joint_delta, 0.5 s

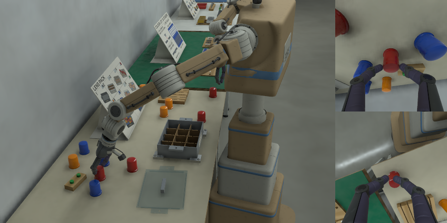R joints 90 54 -122 129 -63 -20 83, 250 -322 96, 0 1 -100, 21 98 1, 8, tips 0 -13 146, 0 12 146. L joints 72 55 -111 50 -30 13 4, 487 565 53, 40 -2 -91, 6 100 0, 37, tips 0 27 146, 0 -27 147. Torso joints 593. Base. Camera -276 1577 933, 36 -81 -46, -92 -39 -4

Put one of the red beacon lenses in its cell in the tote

R500500500500500500500501i500500500 L536526503545467482496485t500498499i500503499 B500500500
